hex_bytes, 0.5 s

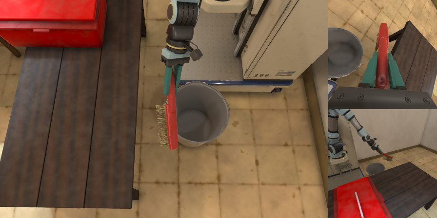R 17 765 343, -13 79 -60, -83 -42 -36, 22. Camera 1325, -1 94 34, 100 1 0

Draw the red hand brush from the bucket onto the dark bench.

616C1995066F9DFBC0FEE
